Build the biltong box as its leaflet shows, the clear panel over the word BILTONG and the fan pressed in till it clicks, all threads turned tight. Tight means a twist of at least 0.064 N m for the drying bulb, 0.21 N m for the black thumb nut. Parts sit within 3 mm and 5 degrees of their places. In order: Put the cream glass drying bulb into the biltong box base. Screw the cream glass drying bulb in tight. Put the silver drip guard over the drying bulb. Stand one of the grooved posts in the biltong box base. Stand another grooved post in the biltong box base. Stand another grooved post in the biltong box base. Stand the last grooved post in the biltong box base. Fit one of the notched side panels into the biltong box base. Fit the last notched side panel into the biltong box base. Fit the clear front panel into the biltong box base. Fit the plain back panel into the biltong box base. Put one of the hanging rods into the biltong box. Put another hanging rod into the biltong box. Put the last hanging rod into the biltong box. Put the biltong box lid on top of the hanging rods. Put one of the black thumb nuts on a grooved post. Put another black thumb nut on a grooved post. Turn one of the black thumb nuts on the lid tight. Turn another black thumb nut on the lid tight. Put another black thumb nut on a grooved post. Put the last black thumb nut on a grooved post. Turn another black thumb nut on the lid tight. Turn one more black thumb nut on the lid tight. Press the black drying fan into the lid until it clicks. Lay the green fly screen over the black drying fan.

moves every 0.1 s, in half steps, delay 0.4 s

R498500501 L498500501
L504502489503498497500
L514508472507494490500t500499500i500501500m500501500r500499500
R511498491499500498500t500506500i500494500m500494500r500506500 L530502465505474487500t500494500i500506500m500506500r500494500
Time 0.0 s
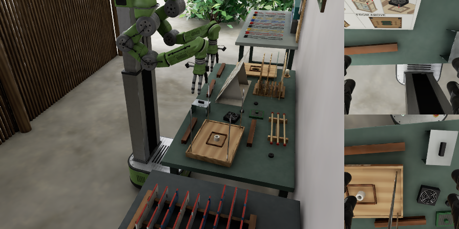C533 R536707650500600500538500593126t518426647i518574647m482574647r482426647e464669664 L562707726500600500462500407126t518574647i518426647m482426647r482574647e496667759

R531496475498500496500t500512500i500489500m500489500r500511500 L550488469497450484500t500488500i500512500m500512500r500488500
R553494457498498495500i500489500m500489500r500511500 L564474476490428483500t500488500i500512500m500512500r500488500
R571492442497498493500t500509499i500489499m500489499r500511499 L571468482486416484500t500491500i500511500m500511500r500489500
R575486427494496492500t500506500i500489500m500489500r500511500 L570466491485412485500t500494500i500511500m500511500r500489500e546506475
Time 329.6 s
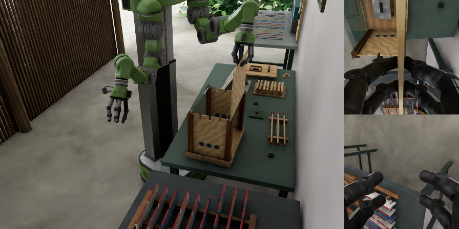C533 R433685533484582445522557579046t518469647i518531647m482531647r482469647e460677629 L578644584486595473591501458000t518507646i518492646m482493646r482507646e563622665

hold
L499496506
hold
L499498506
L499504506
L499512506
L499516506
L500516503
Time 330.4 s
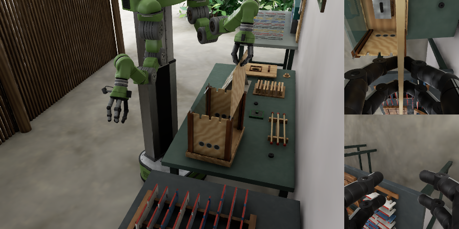C533 R433685533484582445522557579046t518469647i518531647m482531647r482469647e460677629 L578644584486595473591501458000t518507646i518492646m482493646r482507646e563622665

L500508503
hold
L499498506
Lt500471481r500460468
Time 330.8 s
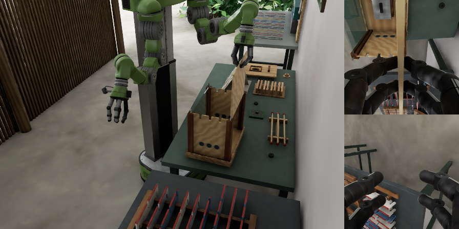C533 R433685533484582445522557579046t518469647i518531647m482531647r482469647e460677629 L578647584486595473591501458000t518507646i518492646m482493646r482507646e563624665

L501500507
L503508510497498502500
L507520515495498504500
L506536513
L502552509498500501500
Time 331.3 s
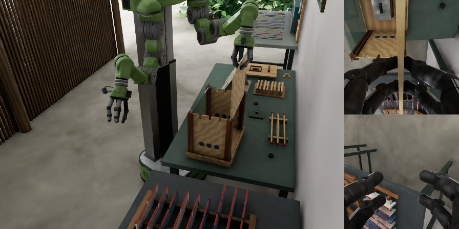C533 R433685533484582445522557579046t518469647i518531647m482531647r482469647e460677629 L578648584486595473591501458000t518507646i518492646m482492646r482507646e563625665

L501570504
L500582503
L500588503
L499590506
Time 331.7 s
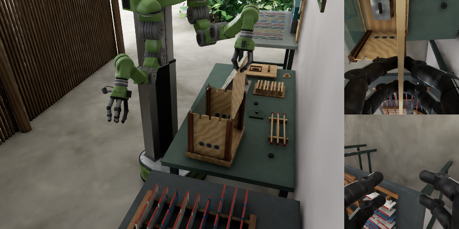C533 R433685534484582445522557579046t518469647i518531647m482531647r482469647e460677629 L579654586485594471591502458000t518507646i518492646m482492646r482507645e563631667

L499592506
L501590504
L501590504
L501586504
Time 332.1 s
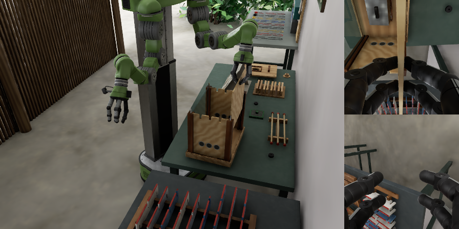C533 R433685533484582445523557579046t518469647i518531647m482531647r482469647e460677629 L579669586485594471591502458000t518507646i518492646m482492646r482507645e563644669

L499576506
L498562504
L500544503
L500532503
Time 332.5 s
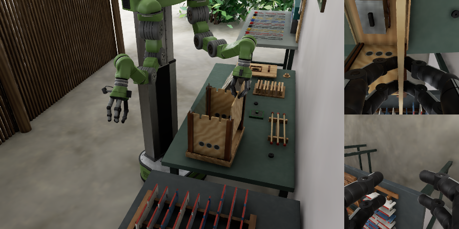C533 R433685533484582445522557579046t518469647i518531647m482531647r482469647e460677629 L579691586485594471591502458000t518507646i518492646m482492646r482507645e562656672

L501524504
L499522506
hold
L500502503
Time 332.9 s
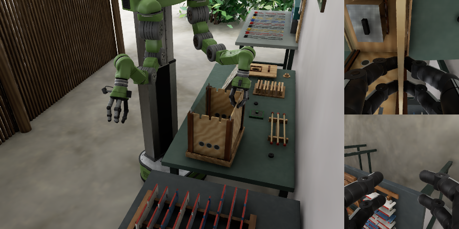C533 R433685533484582445522557579046t518469647i518531647m482531647r482469647e460677629 L579703586485594471591502458000t518507646i518492646m482492646r482507645e561664674

hold
hold
L500500503
Lt500477487i500534477m500534477r500468478
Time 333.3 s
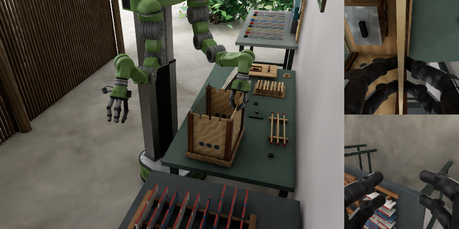C533 R433685534484582445523557579046t518469647i518531647m482531647r482469647e460677629 L579707586485594470591501458000t518507646i518492646m482492646r482507645e561666674

L500498503t500492496i500513494m500513494r500488494
Lt500501500i500500501m500500501r500500501
Lt500501500i500499500m500499500r500501500
Lt500501500i500498500m500498500r500501500
Lt500501499i500498499m500498499r500501499
Lt500505499i500495499m500494499r500505499
Lt500511500i500489500m500489500r500511500
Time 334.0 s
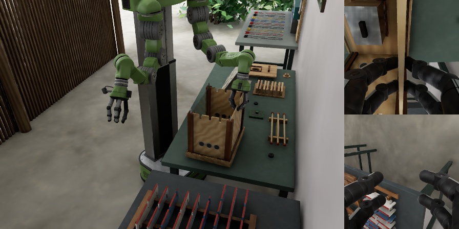C533 R433685534484582445522557579046t518469647i518531647m482531647r482469647e460677629 L579707586485594471591502459003t518509647i518491647m482491647r482509646e561666674

Li500491500m500491500
Lt500506500i500494500r500506501
Lt500501500
hold
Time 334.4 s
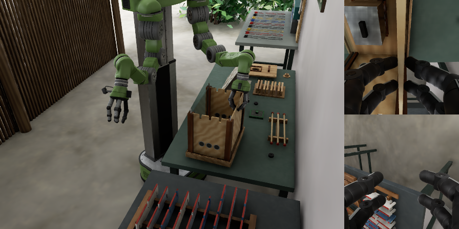C533 R433685533484582445523557579046t518469647i518531647m482531647r482469647e460677629 L579707586485594471591502459009t518512646i518487646m482487646r482512646e561666674

hold
hold
L500478503
L498456504
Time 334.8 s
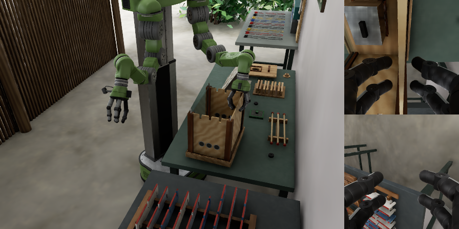C533 R433685533484582445523557579046t518469647i518531647m482531647r482469647e460677629 L579707586485594471591502459024t518520646i518480646m482480647r482520646e561666674

L500432503
L500426503
L500432503
L500452503
L500472503
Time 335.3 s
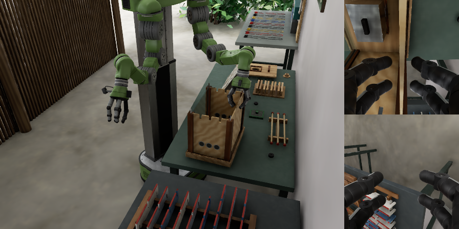C533 R433685533484582445522557579046t518469647i518531647m482531647r482469647e460677629 L579701586485594470591502459024t518520646i518480646m482480647r482520646e561664674

hold
L501496504
hold
B501500500
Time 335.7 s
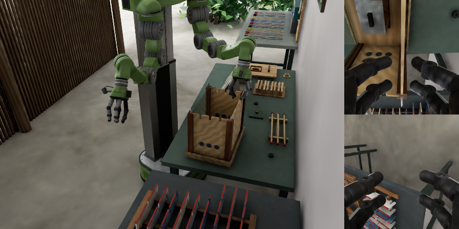C533 R432685533484582445523557579046t518469647i518531647m482531647r482469647e460677629 L579689586485594470591501459024t518520646i518480646m482480647r482520646e562658672

B507500500
B519501500
B532501499
B541501499
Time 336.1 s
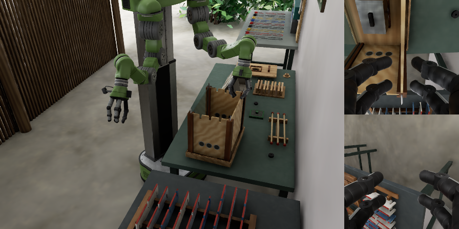C533 R433685533484582445522557579046t518469647i518531647m482531647r482469647e460677629 L579689586485594471591502459024t518520646i518480646m482480647r482520646e562657672

L511508494 B543501499
B538501500
B528501499
L489490512497500500500 B514500500
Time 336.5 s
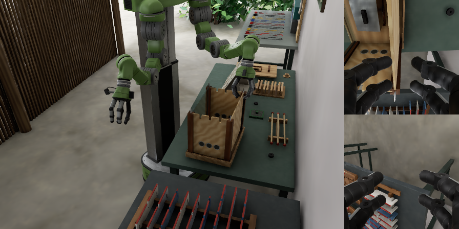C533 R438684529484582445523558579046t518469647i518531647m482531647r482469647e465677625 L584688581485594470591501458024t518520646i518480646m482480647r482520646e567657667

hold
hold
hold
hold
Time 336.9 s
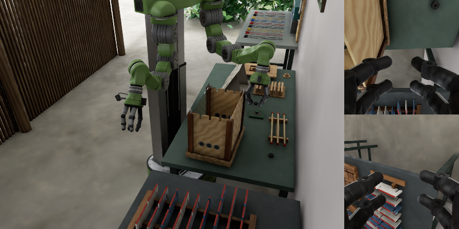C533 R451685517483582446522557579046t518469647i518531647m482531647r482469647e476677614 L597690569484594471591502458024t518520646i518480646m482480647r482520646e578657656

hold
hold
hold
hold
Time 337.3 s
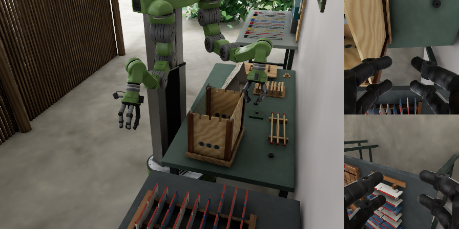C533 R448684519484582445523557579046t518469647i518531647m482531647r482469647e477677614 L594688571485594470591501458024t518520646i518480646m482480647r482520646e578658656

hold
hold
L516514510502498499500m500501500r500499500
L534532517503498498500t500496499i500506499m500507498r500493498
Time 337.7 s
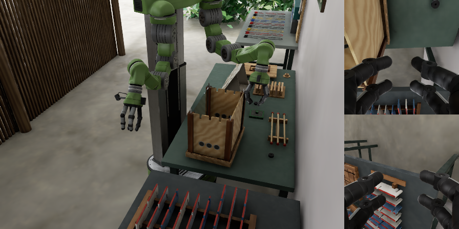C533 R450685517484582445523557579046t518469647i518531647m482531647r482469647e477677614 L596689569484594470591502458024t518520646i518480646m482480647r482520646e579657656

L550550527506496495500t500500501i500501500m500501500r500499500
L559560535508494494500r500501500
L562568543508494494500t500502501i500498501
L563568547508496494500
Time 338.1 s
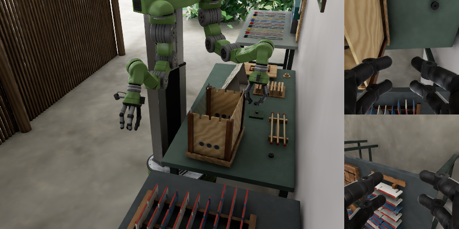C533 R449685518484582445523557579046t518469647i518531647m482531647r482469647e477677614 L597690571485594471591501459024t518520646i518480646m482480647r482520646e579658656

L563570550509496495500
L561568551511494494500
L558570556511494494500
L554570559509494493500
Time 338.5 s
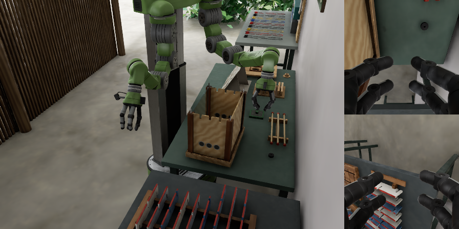C533 R449685518484582445523557579046t518469647i518531647m482531647r482469647e477677614 L609703578490596475593500462023t518520647i518481646m482481646r482519646e582663660

L551568561509496495500
L548568564509496495500
L548566567511496494500
L543568570512496496500
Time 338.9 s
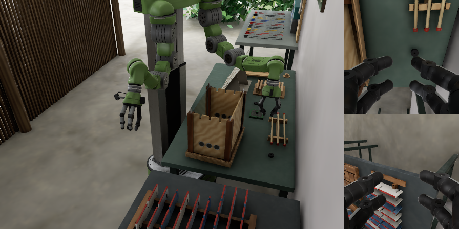C533 R449685518484582445523557579046t518469647i518531647m482531647r482469647e477677614 L622718588494598482594499465024t518520647i518480647m482481646r482519646e586668664

L542566572510496497500
L537566575510496497500
L533562573510498497500
L528558570510498497500
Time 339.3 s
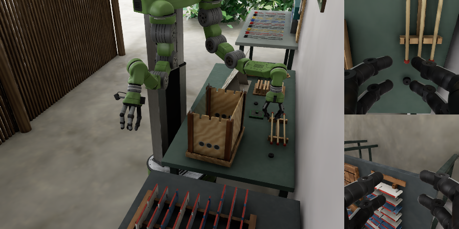C533 R449685518484582445523557579046t518469647i518531647m482531647r482469647e477677614 L632732601498599489595499468024t518520647i518480647m482481646r482519646e588674670

L520546558509498498500
L514532543
L506516523
L500506510502500499500
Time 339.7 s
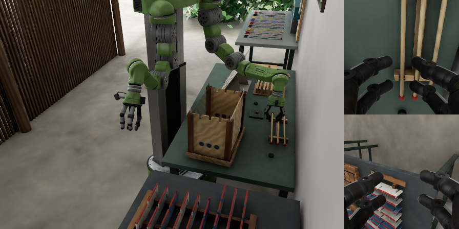C533 R449685518484582445523557579046t518469647i518531647m482531647r482469647e477677614 L640746616499600496595500470024t518520647i518480647m482481646r482519646e590679676

hold
hold
L501498502
hold
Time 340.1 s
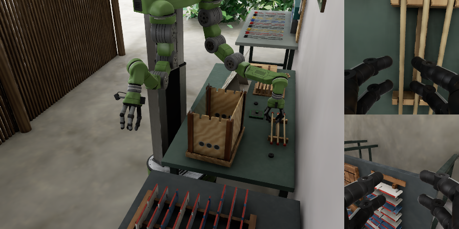C533 R449685518484582445523557579046t518469647i518531647m482531647r482469647e477677614 L642752623500600499596500471024t518520647i518480647m482481646r482519646e590682680

L501508502
L501524502
L501536502
L500544503
L500542503
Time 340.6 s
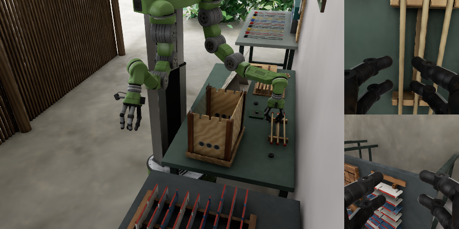C533 R449685518484582445523557579046t518469647i518531647m482531647r482469647e477677614 L642752623500600500596500471024t518520647i518480647m482481646r482519646e590682679

L500538503
L500524503
L500512503
hold
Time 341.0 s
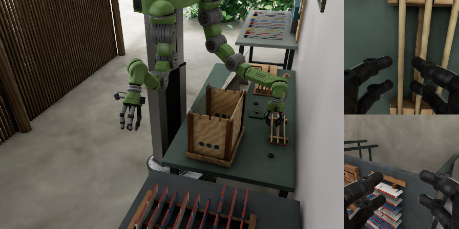C533 R449685518484582445523557579046t518469647i518531647m482531647r482469647e477677614 L643759623500600500596500471024t518520647i518480647m482481646r482519646e591683678

Lr500501501
hold
hold
Lt500496499i500503500m500502500r500498500
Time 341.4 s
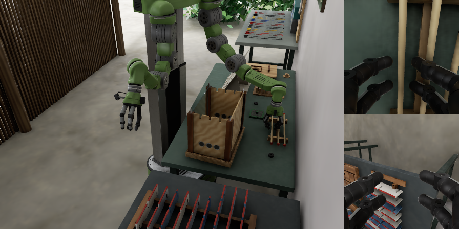C533 R449685518484582445523557579046t518469647i518531647m482531647r482469647e477677614 L643765623500600500596500471024t518520647i518480647m482481646r482519646e591683678

Lt500494500i500505500m500505500r500495500
Li500505500
Lt500495500i500505500m500505500r500495500
Lt500495500i500505500m500505500r500495500
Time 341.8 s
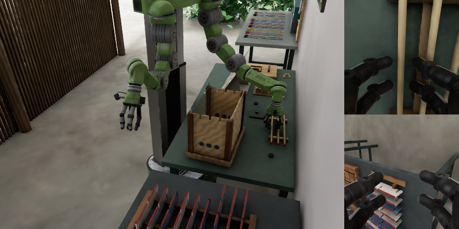C533 R449685518484582445523557579046t518469647i518531647m482531647r482469647e477677614 L643765623500600500596500471023t518520647i518480647m482481646r482519647e591683678

Lt500494500i500505500m500505500r500495500
Lt500495500i500505500m500505500r500495500
Lt500499500i500501500m500500499r500495500
Lt500497499i500504499m500504499r500497499
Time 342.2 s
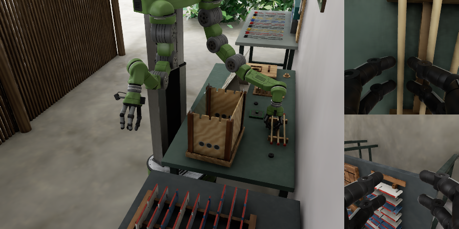C533 R449685518484582445523557579046t518469647i518531647m482531647r482469647e477677614 L643765623500600500596500471013t518514647i518485647m482485646r482514647e591683678

Lt500495497i500507497m500507497r500495497
Lt500495498
Lr500496498
Lm500506498
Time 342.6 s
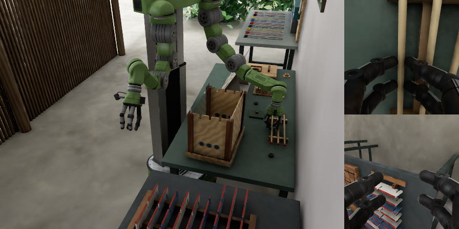C533 R449685518484582445523557579046t518469647i518531647m482531647r482469647e477677614 L643765623500600500596500471006t518510648i518488648m482488647r482510647e591683678

hold
hold
hold
hold
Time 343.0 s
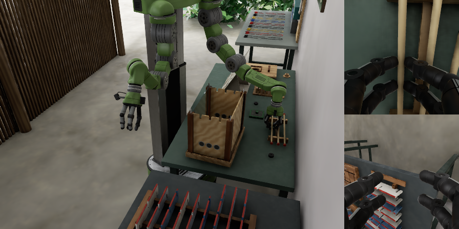C533 R449685518484582445523557579046t518469647i518531647m482531647r482469647e477677614 L643765623500600500596500471005t518510647i518489647m482489647r482510646e591683678

L500498500
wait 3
L500482503
L500462503
L500448503
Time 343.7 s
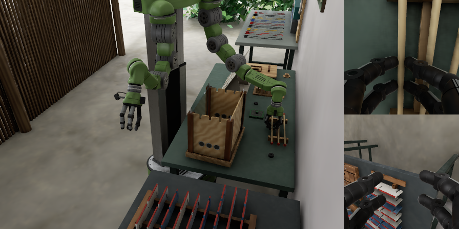C533 R449685518484582445523557579046t518469647i518531647m482531647r482469647e477677614 L643765623500600500596500471005t518510647i518489647m482489647r482510646e591683677

L497446502
L500448503
L501456502
L500474503
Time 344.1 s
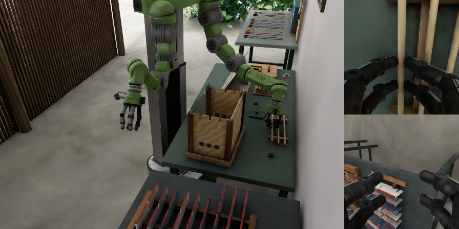C533 R449685518484582445523557579046t518469647i518531647m482531647r482469647e477677614 L643761623500600500596500471005t518510647i518489647m482489647r482510646e591683678

hold
L500498503
hold
L501496502
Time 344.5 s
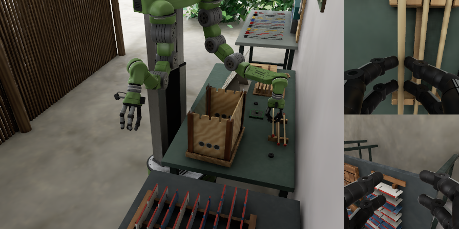C533 R449685518484582445523557579046t518469647i518531647m482531647r482469647e477677614 L643752623501600500596499471005t518510647i518489647m482489647r482510646e590682679

L502478499
L505456496
L509430493503502500500
L513414490
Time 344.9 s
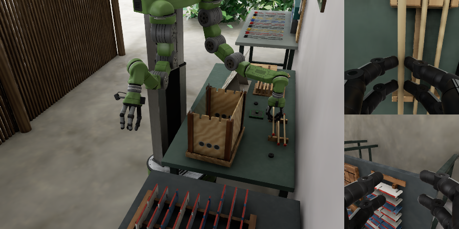C533 R449685518484582445523557579046t518469647i518531647m482531647r482469647e477677614 L643750623500600500596500471005t518510647i518489647m482489647r482510646e590681679

L514402486503502500500
L514400486503502500500
L514398486
L514398486
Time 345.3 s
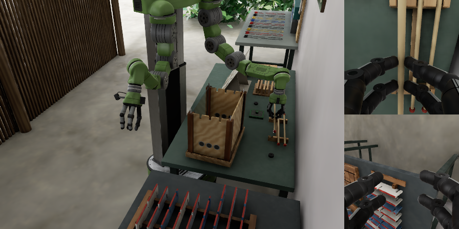C533 R449685518484582445523557579046t518469647i518531647m482531647r482469647e477677614 L644742622500600501596500470005t518510647i518489647m482489647r482510646e591678678

L514396486
L514398489500498500500
Re502502499 L514400489498498501500e518426483
L513408490497498500500
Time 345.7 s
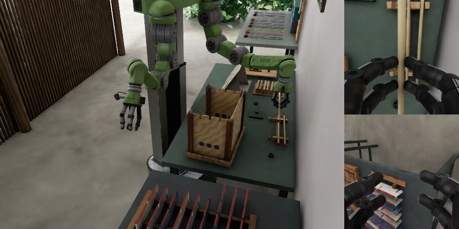C533 R449685518484582445523557579046t518469647i518531647m482531647r482469647e477677614 L647722618500600502595500469005t518510647i518489647m482489647r482510646e594669674

L509426493497498500500
L506450498
L504472499
hold
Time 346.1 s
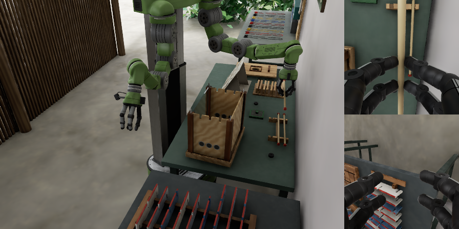C533 R449685518484582445523557579046t518469647i518531647m482531647r482469647e477677614 L650701615500600502595500470005t518510647i518489647m482489647r482510646e598655670

hold
hold
hold
B493496500
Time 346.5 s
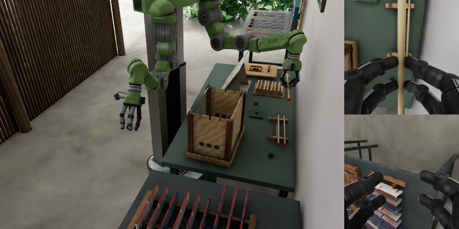C533 R449685518484582445523557579046t518469647i518531647m482531647r482469647e477677614 L651690613501600500596500471005t518510647i518489647m482489647r482510646e600647668

B480490500
B465484500
B453479500
L483488508499500498500 B446476500
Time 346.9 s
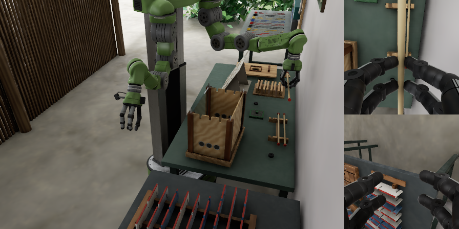C533 R449685518484582445523557579046t518469647i518531647m482531647r482469647e477677614 L651690613500600501596500471005t518510647i518489647m482489647r482510646e600647668

B446475500
B450477500
L509506498 B459481500
B472487500
